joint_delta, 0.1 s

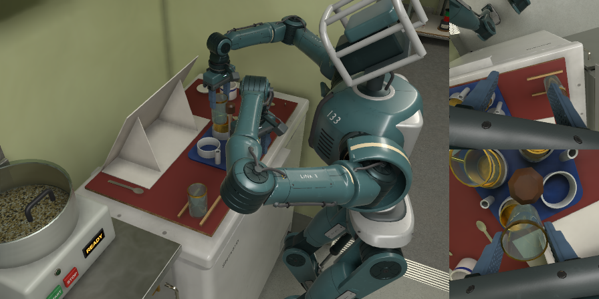R joints 98 60 -90 104 95 -95 79, 451 -291 176, 1 0 -100, 57 82 0, 57. L joints 109 31 -84 122 -68 92 -136, 318 65 244, 1 -4 -100, 75 66 -2, 72. Torso joints 405. Base. Camera 275 981 1007, 10 -77 -63, -99 -12 -1

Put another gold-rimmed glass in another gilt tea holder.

R496531501509494496478494 B500500500
